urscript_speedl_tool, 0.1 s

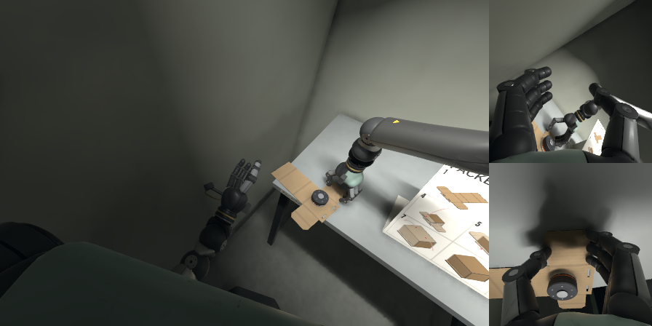R 364 668 401, 1 100 -1, 62 -1 -78, 55, tips 0 -40 145, 23 32 147, 0 33 146, -23 32 146. L 22 477 369, 47 -34 82, 32 -79 -52, 60, tips 0 40 145, 23 -38 147, 0 -38 147, -23 -38 147. Base. Camera 686, 0 78 63, 100 0 0

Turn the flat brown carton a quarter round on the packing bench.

speedl(in_tool([-0.036, -0.004, 0.000, -0.03, -0.02, -0.47]), a=5) # right
rq_move(174) # right
set_thumb([0.000, 0.000, 0.000]) # right
set_index([0.000, 0.000, 0.000]) # right
set_middle([0.000, 0.000, 0.000]) # right
set_ring([0.000, 0.000, 0.000]) # right
speedl(in_tool([-0.180, -0.170, 0.010, 0.42, -0.56, -0.49]), a=5) # left
rq_move(136) # left
set_thumb([0.000, 0.000, 0.000]) # left
set_index([0.000, 0.000, 0.000]) # left
set_middle([0.000, 0.000, 0.000]) # left
set_ring([0.000, 0.000, 0.000]) # left
set_base([0.000, 0.000, 0.00])
